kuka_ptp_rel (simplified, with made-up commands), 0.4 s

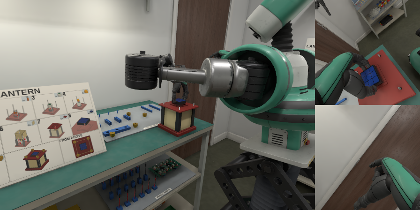R joints 68 96 -48 121 -134 34 -126, 564 -382 330, 65 0 -76, 76 -1 65, 72, tips 16 -12 123, 15 106 123, 6 44 74, -10 40 66, -21 39 59. L joints 102 54 -91 111 114 -60 -37, 441 73 167, 0 -1 -100, -2 100 -1, 49, tips 15 -14 124, 24 -77 125, 7 -78 125, -10 -43 56, -22 -42 51. Torso joints 223. Base. Camera -177 728 416, 73 -61 -30, -63 -78 4

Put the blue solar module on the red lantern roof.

R: GRIP(71.7)
L: PTP_REL {A1 -0.80, A2 -0.10, A3 -0.30, A4 -0.03, A5 -0.65, A6 0.69, A7 -0.25}
L: GRIP(34.2)
